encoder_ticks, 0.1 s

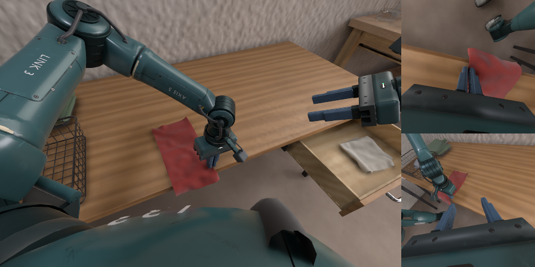R joints 85 58 -81 104 -56 52 -47, 484 -116 1034, 14 80 -58, 99 -17 1, 59. L joints 99 23 -124 106 -87 63 -56, 391 97 816, -6 5 -100, -71 70 8, 4. Torso joints 369. Base. Head 20 49. Camera 102 27 1294, 62 23 -75, 35 -94 0
3012,2708,1121,3227,1416,2634,1515,59,3172,2311,642,3251,1061,2760,1414,4,369,0,0,2048,2278,2602

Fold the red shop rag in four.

3013,2707,1121,3225,1416,2635,1515,59,3169,2311,639,3249,1057,2757,1415,0,369,0,0,2048,2276,2601
